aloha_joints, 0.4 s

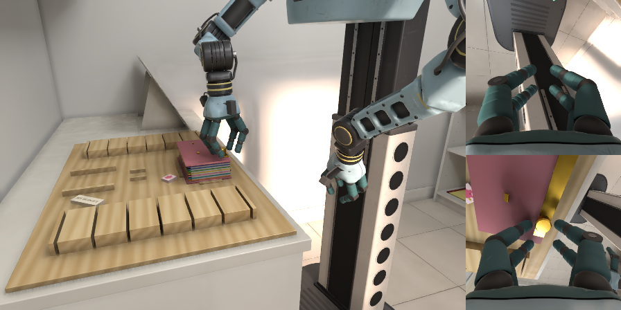R joints 38 30 -76 107 -133 86 64, 337 -55 878, -4 6 -100, -99 -13 3, 31, tips 18 -24 130, 19 24 131, -19 24 131, -19 -24 131. L joints 32 45 -114 110 -140 38 3, 74 86 760, -31 -35 -88, 22 -93 29, 19, tips 19 18 131, 19 -18 131, -19 -18 131, -19 18 131. Torso joints 831. Base. Camera 666 633 1140, -43 -84 -34, -89 46 -2
[0.553, 0.779, -1.989, 1.921, -2.446, 0.663, 0.051, 0.17, 0.019, 0.018, 0.131, 0.019, -0.018, 0.131, -0.019, -0.018, 0.131, -0.019, 0.018, 0.131, 0.670, 0.529, -1.332, 1.868, -2.315, 1.496, 1.119, 0.28, 0.018, -0.024, 0.130, 0.019, 0.024, 0.131, -0.019, 0.024, 0.131, -0.019, -0.024, 0.131, 0.831, 0.000, 0.000, 0.000]

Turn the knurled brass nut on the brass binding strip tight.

[0.553, 0.778, -1.989, 1.921, -2.446, 0.663, 0.051, 0.18, 0.019, 0.018, 0.131, 0.019, -0.018, 0.130, -0.019, -0.018, 0.130, -0.019, 0.018, 0.130, 0.671, 0.533, -1.330, 1.873, -2.312, 1.498, 1.118, 0.28, 0.018, -0.024, 0.131, 0.019, 0.024, 0.131, -0.019, 0.025, 0.131, -0.019, -0.025, 0.131, 0.831, 0.000, 0.000, 0.000]
